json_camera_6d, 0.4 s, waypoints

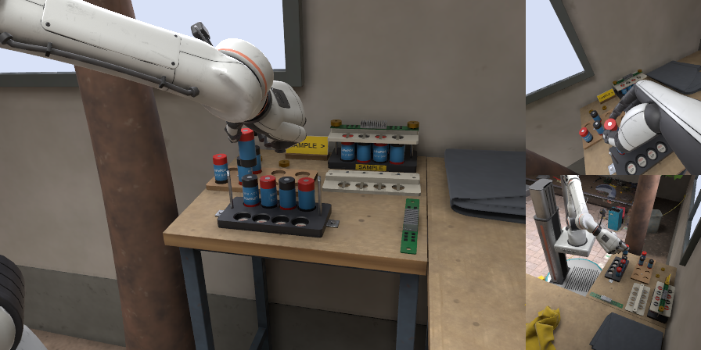R -29 -81 872, -37 35 86, 84 -26 47, 13, tips 21 42 176, 22 88 178, 9 64 89, -14 61 79, -31 59 72. Base. Camera 438, -7 -92 -39
{"arm": {"position": [-0.029, -0.081, 0.872], "rotation": [-0.393, -0.897, 0.200, 0.842, -0.263, 0.472], "gripper": 0.013, "thumb": [0.021, 0.042, 0.176], "index": [0.022, 0.088, 0.178], "middle": [0.009, 0.064, 0.089], "ring": [-0.014, 0.061, 0.079], "little": [-0.031, 0.059, 0.072]}, "base": [0.000, 0.000, 0.000]}

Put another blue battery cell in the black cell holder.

{"arm": {"position": [-0.044, -0.013, 0.849], "rotation": [-0.359, -0.907, 0.219, 0.868, -0.238, 0.436], "gripper": 0.000, "thumb": [0.023, 0.061, 0.171], "index": [0.025, 0.071, 0.172], "middle": [0.009, 0.064, 0.089], "ring": [-0.015, 0.062, 0.079], "little": [-0.031, 0.059, 0.072]}, "base": [0.000, 0.000, 0.000]}
